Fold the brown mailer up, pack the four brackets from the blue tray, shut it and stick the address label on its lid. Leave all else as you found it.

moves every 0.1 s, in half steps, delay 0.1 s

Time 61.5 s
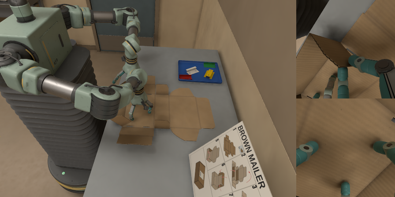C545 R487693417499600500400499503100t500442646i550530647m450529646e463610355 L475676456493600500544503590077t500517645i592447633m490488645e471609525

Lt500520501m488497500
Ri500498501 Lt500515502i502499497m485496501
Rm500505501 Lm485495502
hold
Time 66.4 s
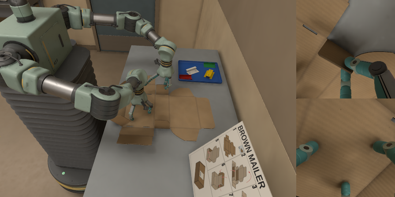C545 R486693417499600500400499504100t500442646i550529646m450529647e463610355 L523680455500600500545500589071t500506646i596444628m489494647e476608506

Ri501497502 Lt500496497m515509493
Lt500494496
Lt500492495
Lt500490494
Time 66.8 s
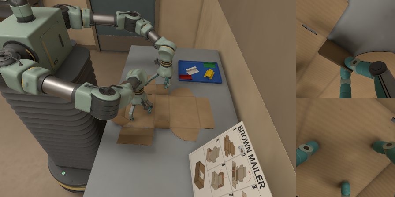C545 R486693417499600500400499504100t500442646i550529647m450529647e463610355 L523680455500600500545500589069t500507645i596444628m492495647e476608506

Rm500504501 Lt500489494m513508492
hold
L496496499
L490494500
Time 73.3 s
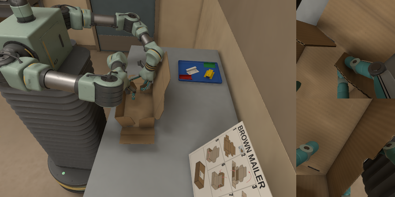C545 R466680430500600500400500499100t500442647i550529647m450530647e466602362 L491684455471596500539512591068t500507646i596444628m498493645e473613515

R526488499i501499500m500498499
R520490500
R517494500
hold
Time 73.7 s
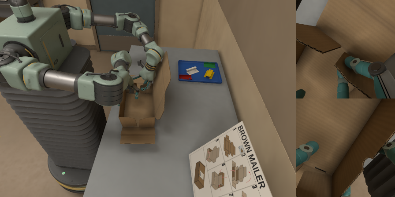C545 R470679430500600500400500499100t500442647i551530647m450530646e466601362 L491684455471596500539512591068t500507646i596444628m498493645e473613515

R506496499i500498500m500497500
hold
hold
hold
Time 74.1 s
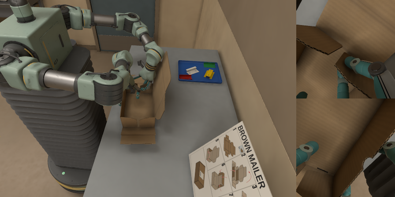C545 R470679430500600500400500499100t500442647i551529647m450530646e466601362 L491684455471596500539512591068t500507646i596444628m498493645e473613515

R500498500i499498500m499496501 L491508498
R503498500 L488508499
L486508499
R503498500m499496500 L484508498
L484508498
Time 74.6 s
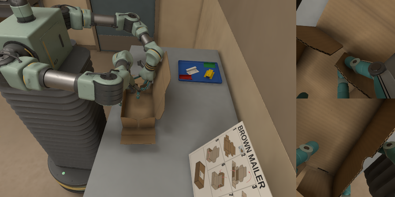C545 R471679430500600500400500499100t500442647i551529647m450530647e466601362 L491684455472596500538512592068t500507646i596444628m498493645e473613515

R500496500i498498500
Rm498495500
hold
hold
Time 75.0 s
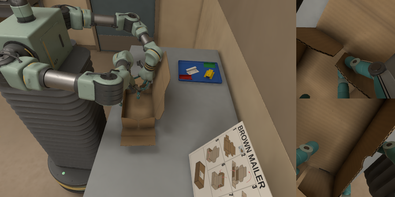C545 R471679430500600500400500498099t500442647i551529647m451530647e466601362 L490685455472596500538512592068t500507647i596444628m498493645e473613515

Rm497495499
L490506500501500498500
L488506499500500490500
L488504499500498483500
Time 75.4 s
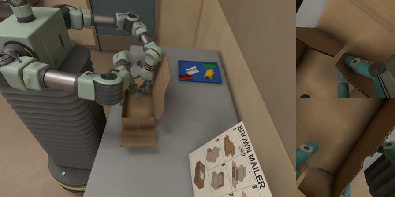C545 R471679430500600500400500498099t500442647i551529647m451530647e466601362 L490685455472596500538511592068t500507647i596444628m498493645e473613516

Ri498498500 L490504497501498476500
Rm497494500 L490504497502498474500t500496497i502499498
L490504497500498473500t500493495i502499498
R496498499m497494500 L491504498499498477500t500489492
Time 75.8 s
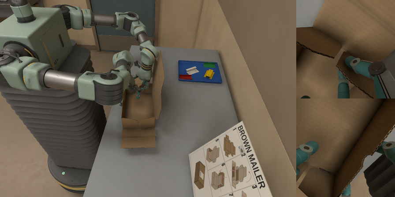C545 R471679430500600500400500498100t500442647i550529646m450530646e466601362 L490685455484599500538506592070t500509647i598443626m498495645e472613519

R485498497500498500500i498499500 Lt500484490
R478492493i499500500 Lt500481488i498500502
R478480489500498500500i501501500 L496504499501500496500t500477486i495501504
R485460487
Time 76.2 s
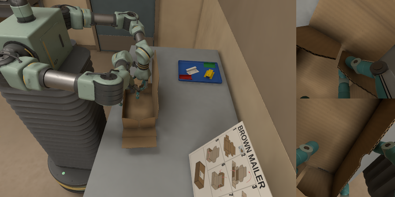C545 R469678429500600500400500497098t500442647i549528646m448525647e466600362 L489685455491600499538504592071t500507645i601441623m498493645e471614521

R490436483m501502500
R495432484i501501500m502504500 Lt500499500i497503504
R496450489m502504500 Li496504505
Li495505506
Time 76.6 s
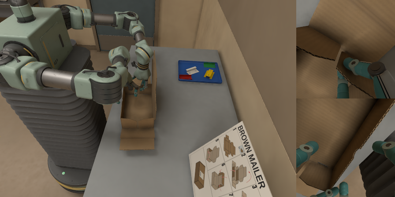C545 R468669427501600500400501497099t500442647i550529647m449527647e465594358 L489684455491600499538504592071t500507646i600442624m497493645e471613521

Lt500493496
Lt500489494i494504506
Lt500486492i493503506
R501498496502502501500t500504500i496498500m504498500
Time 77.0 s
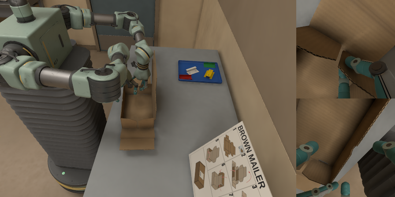C545 R468668426500600500400500497100t500442647i550529647m450528647e465593358 L489684454491600499538504592069t500508646i599444626m496494645e471613520

R504498478500510503500t500505500m505498500
R509498454501522508500i495497500m505498500
R517498423502538511500i496497500m505498500
R523500398503552517500t500501500i496497500m504497500
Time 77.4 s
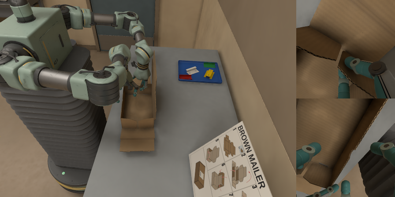C545 R469668421497600500400497507089t500447647i545526646m455526647e463594352 L489684455491600499538504592069t500507646i598443626m496494646e471613520

R528500381504560518500t500502500i496498500m504498500
R527500376506562519500t500504500
R528498374507564518500i495498500m504498500
R527498376507564518500t500512499i485491498m515491498
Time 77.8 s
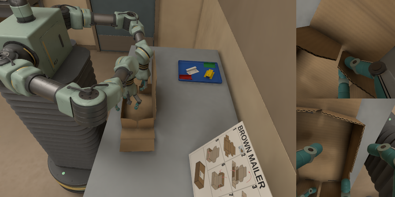C545 R473668402488599506409486540080t500450647i541524647m459524647e455597334 L489684455491600499538504592069t500507646i598444626m496494646e471613521

R527500376510564517500t500503500i497498500m503498500
R527500376511562516500t500499500i505503500m496502500
R528502374514562515500
R528502374515562513500
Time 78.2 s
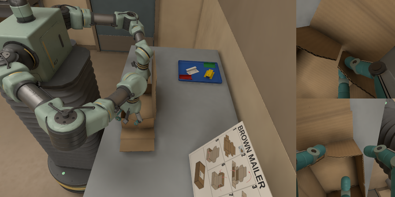C545 R478668382483597518430475567076t500453646i540523646m461523646e443600318 L489684454491600499538504592069t500507646i598444626m496494646e471613521

R525502375515564513500t500499500
R527502376514564511500
R525504375516564509500
R526504377517562507500
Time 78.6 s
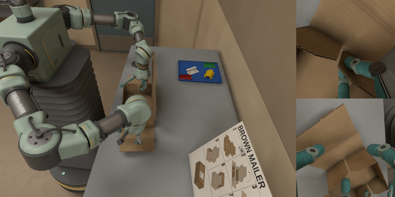C545 R483669362485593532460464585079t500452646i542524646m459524646e431603308 L489684454491600499538504592069t500507646i598444626m496494646e471613521

R522508382516560505500
R521510391516556502500
R516512415513546502500
R511514438509534502500
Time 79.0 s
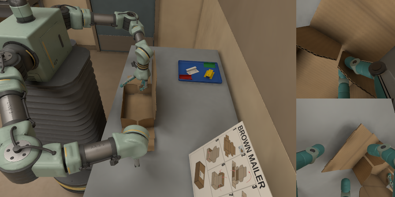C545 R486670344495590544489455589079t500452646i542524646m459524646e421605302 L489684454491600499538504592069t500507646i598444626m496494646e471614521

R507508468
R502504487503508500500
hold
hold
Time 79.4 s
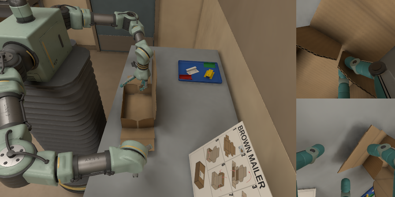C545 R488672339499588547497453588079t500452646i542524646m459524646e419606301 L489684454491600499538504592069t500507646i598444626m496494646e471614521

hold
hold
hold
R498498503
R498498506
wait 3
